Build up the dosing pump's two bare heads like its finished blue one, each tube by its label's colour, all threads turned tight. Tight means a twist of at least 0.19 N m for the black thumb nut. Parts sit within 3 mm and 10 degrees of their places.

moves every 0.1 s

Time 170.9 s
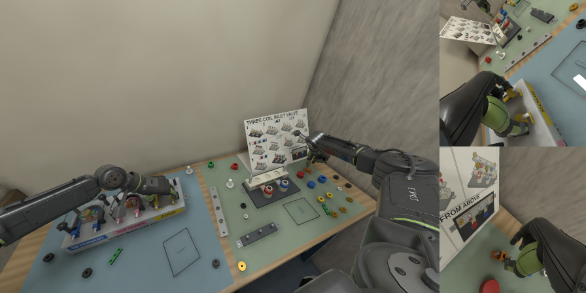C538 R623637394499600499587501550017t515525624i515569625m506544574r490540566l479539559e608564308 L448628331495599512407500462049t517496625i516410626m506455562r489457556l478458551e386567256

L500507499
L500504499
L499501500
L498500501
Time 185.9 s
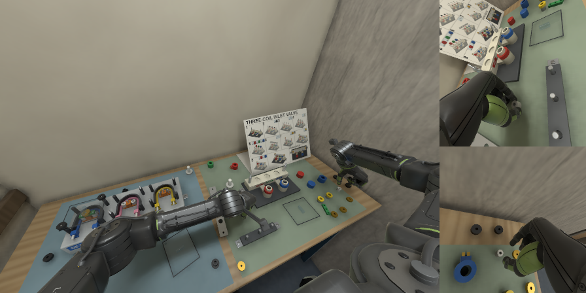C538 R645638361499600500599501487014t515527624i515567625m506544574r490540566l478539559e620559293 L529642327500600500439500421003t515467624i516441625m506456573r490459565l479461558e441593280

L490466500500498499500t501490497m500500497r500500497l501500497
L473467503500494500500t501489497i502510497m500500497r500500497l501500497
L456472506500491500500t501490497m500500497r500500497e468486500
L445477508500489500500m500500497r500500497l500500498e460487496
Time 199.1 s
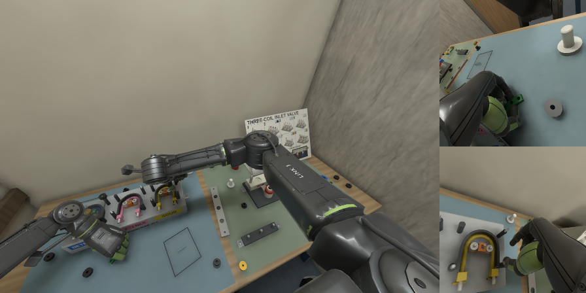C538 R459621344500600500508500600014t515527625i515567625m507543569r490541562l478539556e533562330 L414652293500600500405500530004t518468607i518441608m506457574r490460566l479461559e382585233

R564500496499517500500m500500502r500499503l501500504 Lt500500499i500501499
R567505495500518499500m500500502r500500502l500500502e544505504 Lt500498498i500502498m500500497r500500497l500500498
R565507495500518499500m500500502r500500501e542494502 L501498499l501500497
R565508495500517500500m500500502e541483500 L501494499t501496498i501504498m500500497r500500497
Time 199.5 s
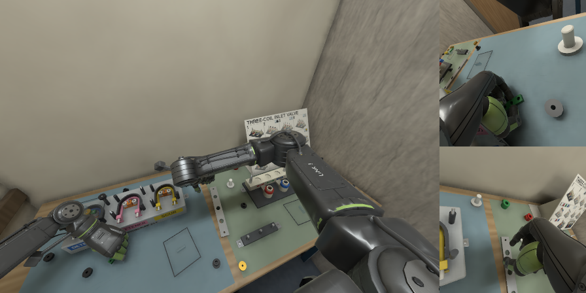C538 R486622342500600500533500594013t515527625i515567625m507543572r490540566l479539559e552563333 L414653293500600500405500530003t518467606i518441607m506456572r490460564l479461558e381585232

R566508496499517500500m500500502e545486497 L501488499i501504499m500500497r500500497l501499498
R566508495499518499500m500501502e548495494 L501482499t500497499m500500497r500500497l500500498
R566508495499518499500e548502489 L501475500500499500500m500500497r500500497l500500498
R566508495500518499500e551504485 L501466502500496500500m500500497r500499497l500500498
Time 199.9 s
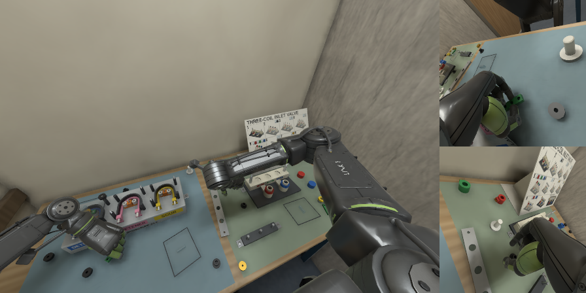C538 R514626341500600499556501583013t515527625i515567625m507543574r490540566l479539559e573560330 L414646293500600500404500529003t518467606i519442608m507456568r490460560l479461555e380582232

R565507496500518500500e550501481 L500459506501490500500
R565509495499517500500e550502476 L501458510500481500500i500504498m500500497l500499498
R564507495500517499500e548501473 L500458516500471500500
R564507495500517499500e545500469 L500464520500465500500m500499499r500499499l500499499
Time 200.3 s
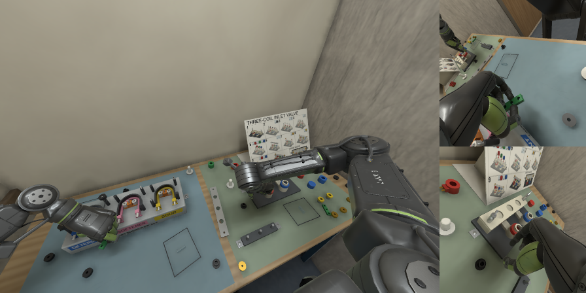C538 R538629340499600499574501567013t515527625i515567625m507543574r490540566l479539559e595560320 L413630297500600500400500509003t518467606i518442608m507456565r490459558l478460553e376576228

R563508495500517500500e542497466 L500474522500461500500
R564507495500517500500 L500480524500458500500
R563508495500517499500 L500489523500458500500
R564508495500518499500 L500494524500457500500
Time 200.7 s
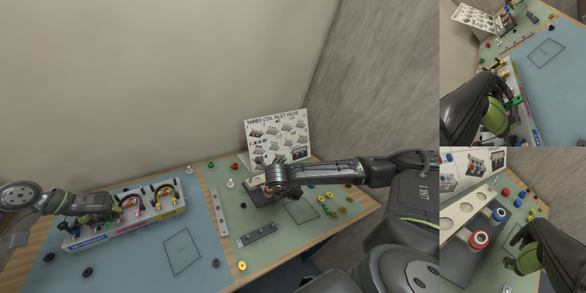C538 R569633339499600499590501543013t515527625i515567625m507543574r490540566l479539559e613559304 L413619308500600499417499445003t518467606i518442608m507455565r490458558l478459552e374572224

R563507495500517500500 L500498524501456500500
R564507495500517500500 L500500525501456500500
R564507495500517499500 L500500525501456500500e502499512
R563507495500517499500 L501500525500456500500
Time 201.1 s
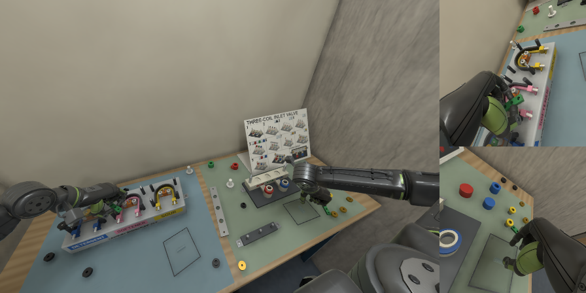C538 R592636338499600499598501522013t515527625i515567625m507543574r490540566l479539559e624557288 L412619318500600499459500409003t518467606i518442608m507455565r490458558l478459552e375572226

R558509495500516500500 L500500524500457500500
R547513496500513500500 L499502524500457501500
R532513497500509499500 L499507520500463501500
R515507498 L499518513500475501500
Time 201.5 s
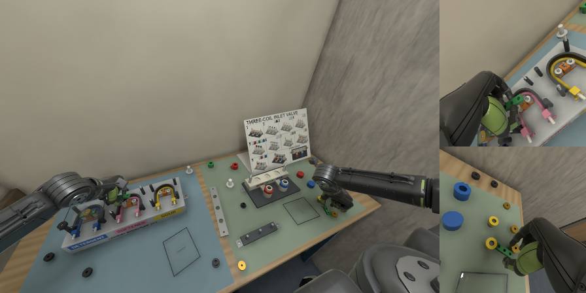C538 R616642337499600499600501499013t515527625i515567625m507543574r490540566l479539559e626555281 L412620330500600500526500404003t518467606i518442608m507455565r490458558l478459552e379576238

L499523506500486501500
R498498498 L499514500
hold
L499499498
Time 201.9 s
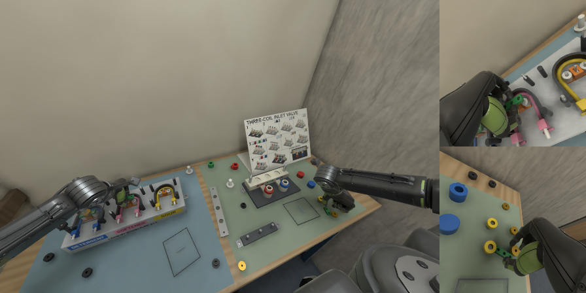C538 R617643336499600499600501498013t515527625i515567625m507543574r490540566l479539559e626555281 L412626331500600500538500408003t518467606i518442608m507455565r490458558l478459552e381579241

hold
hold
hold
R498499499 L499499499t500498499i501505497
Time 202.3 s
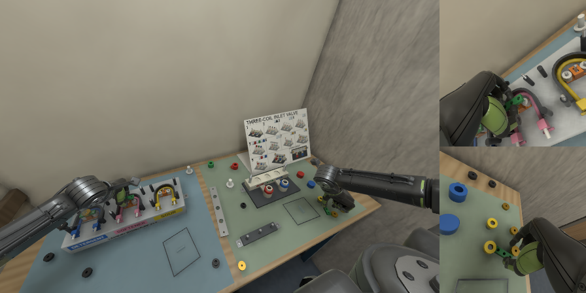C538 R617643336500600499600500498013t515527625i515567625m507543574r490540566l479539559e626555281 L412626331500600500538500408003t518467606i518442608m507455565r490458558l478459552e381579241

R497499499 L498499499
hold
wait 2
Rt500499500i499502500
Rt500490502i499513502
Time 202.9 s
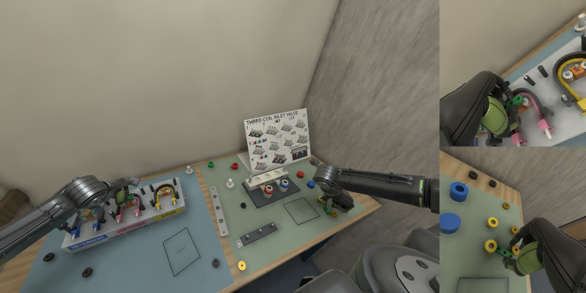C538 R617643336500600499600500498014t515527625i515567625m507543574r490540566l479539559e626555281 L412626331500600500538500408003t518467606i518442608m507455565r490458558l478459552e381579241

Rt500476501i499526501
Rt500467499i500530499
Rt500472497i501525496
hold
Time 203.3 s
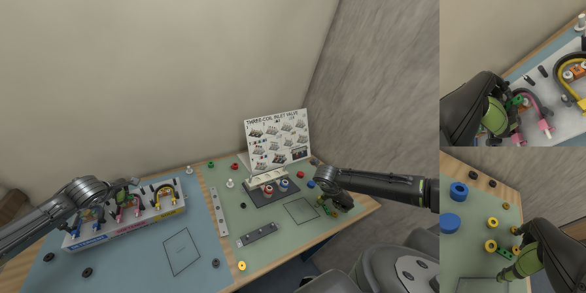C538 R617643337500600499600500498063t515494625i514600625m507544574r490540566l479539559e626555281 L412626331500600500538500408003t518467606i518442608m507455565r490458558l478459552e381579241

hold
hold
Rt501500500i500499500
Rt500511501i500488500 L499501498
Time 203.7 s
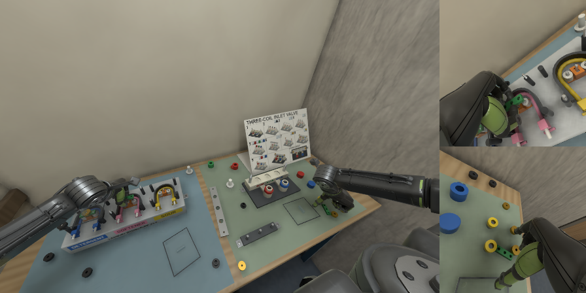C538 R617643337500600499600500498067t515489623i515599626m507544574r490540566l479539559e626555281 L412626331500600500538500408003t518467606i518442608m507455565r490458558l478459552e381579241

Rt500515501i500489500 L499503498
Rt500513498i500492498 L499504499
Rt500510493i500491487 L499503499
Rt501512485i501489482 L499503499
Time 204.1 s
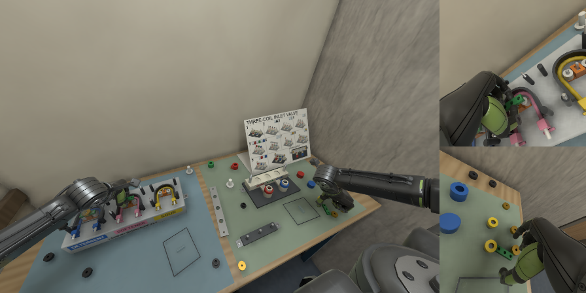C538 R617643337500600499600500498040t515508620i515582618m507544574r490540566l479539559e626555281 L411628331500600500538500408003t518467606i518442608m507455565r490458558l478459552e381580241

Rt501510485i501491485 L499502498
Rt501511490i501491494 L500501498
Rt501511495i501489499
Rt501509498i501495500
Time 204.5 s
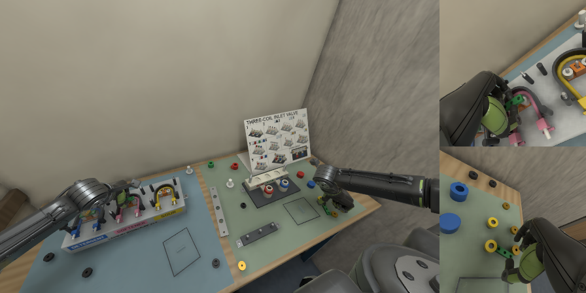C538 R617643337500600499600500498019t517522607i517570608m507544574r490540566l479539559e626555281 L411629331500600500538500408003t518467606i518442608m507455565r490458558l478459552e381580241

Rt500502499i500495500
hold
Rt500499500i500498500
Rt500503500i500499500
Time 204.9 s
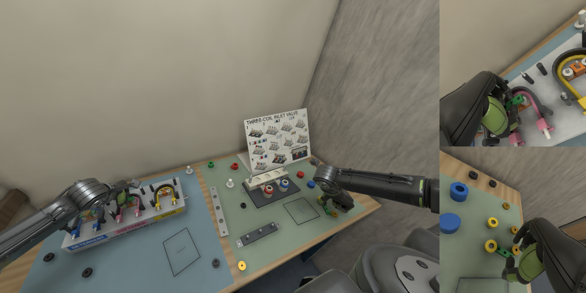C538 R617643336500600499600500498017t517523606i517567608m507544574r490540566l479539559e626555281 L411629331500600500538500408003t518467606i518442608m507455565r490458558l478459552e381580241

R500498498
Rt500501500i500498499
Rt501502499i501496498m500500497r500500497l500500498
Rt501500500i500499500m499500500r499500500l500499500
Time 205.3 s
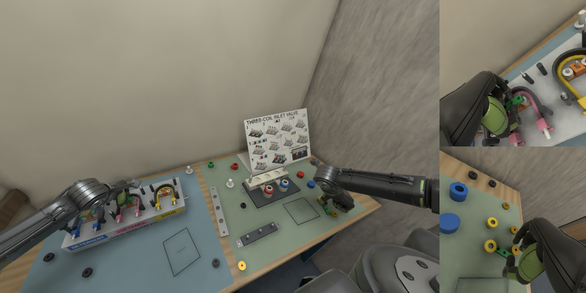C538 R617643336500600499600500499012t517527606i518564607m507544573r490540564l478539558e626555281 L411629331500600500538500408003t518467606i518442608m507455565r490458558l478459552e381580241

Rt500501501i499502501r500500501l500500501
R500503499t500501501m500500502 L500502498
R500511499i500501500 L500508498
R500517500501500501500 L499509498t500499500i501503499e500500500
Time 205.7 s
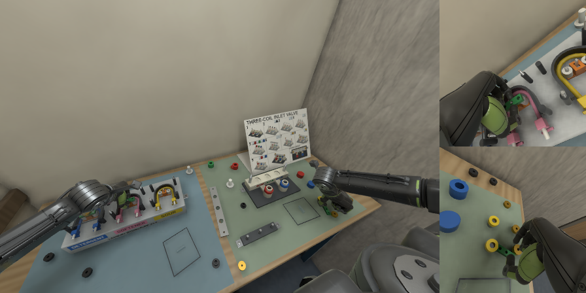C538 R617646336499600499600501498013t517528607i517567608m506543574r490540566l478539560e626556282 L412631331500600500538500408003t518467606i518442607m507455565r490458558l478459552e382581241

R500518500 Lt500501500i500501500
R500515499 L499500499t500503500i500498500
R499511499 L500498499t500505501i499496500
R499506499t500505499i500495500 L500490498t500506501i499493500m500501502r500500502l500500502
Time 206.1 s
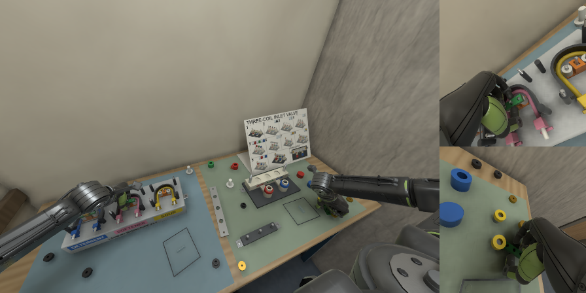C538 R617653337498600500600501498012t517528607i517566608m506543574r490540566l478539560e624557286 L412631331500600499538500408009t518471607i518439608m507455565r490458558l478459552e381580241

R499503499 L500476498t500502500m500501505r500501504
Rt500504500i500495500 L496464494m500500506l501503503
Ri500495500 L491456485m500500506r500500504l501502503
Rt500501500 L484459471500500499500t499506501i499494500m500500504r500499503l501501503
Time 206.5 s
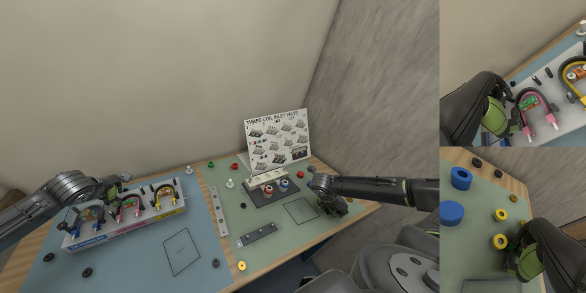C538 R617653337499600500600501498004t517532607i518560608m506543574r490540566l478539560e624557286 L409616327500600500538500407012t518472607i517434608m507456572r490459563l479461556e379575238

Rt500502500i500495501 L476472456m500500503r500500502
Rt500499499i500499500 L472483451t499505500r500500502l500500502
Rt501502498i501498498m500500498r500500498l501500498 L475488456501500500500l500500502
R500498499i501498498m500500497r500500497 L484492469t500500499r500501501
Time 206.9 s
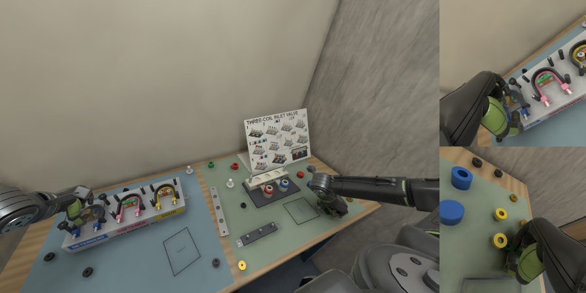C538 R617653337499600500600501498003t518533606i519559607m506544573r490540565l479539559e624557287 L399609309500600501538501408021t517478607i517428608m507456574r490459565l479461559e373568218

R501494499t500504499i500496499m500500497r500500497l501500497 L493496486t500500499r500501501
R500487500i500496499m500500497r500500497
R500481500m500500497r500500497l500500498
R496474499500499500500i501496498m500500497r500500497l500500498
